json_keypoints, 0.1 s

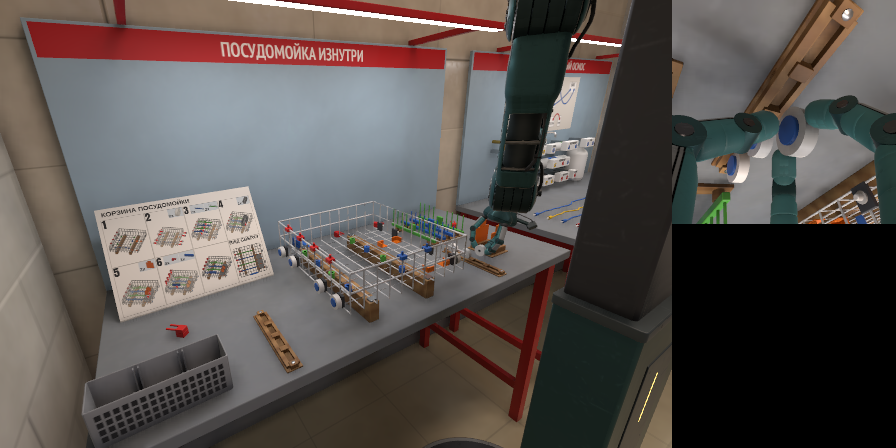R 322 -289 60, 13 35 -93, -5 94 34, 26, tips 0 -13 148, 22 13 152, -23 13 152. Base. Camera -265 596 505, 81 -47 -34, -51 -86 -4
{"arm": {"points": [306.3, -330.7, 171.3, 323.4, -311.0, 51.9, 321.2, -267.5, 67.8], "thumb": [0.0, -12.9, 147.9], "index": [21.9, 12.7, 151.5], "middle": [-22.7, 13.1, 151.8]}, "base": [0.0, 0.0, 0.000]}

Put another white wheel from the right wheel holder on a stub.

{"arm": {"points": [310.2, -323.2, 173.4, 325.9, -296.5, 56.4, 324.5, -267.1, 67.2], "thumb": [0.0, -12.9, 147.1], "index": [6.7, 3.7, 144.5], "middle": [-7.2, 4.0, 144.8]}}
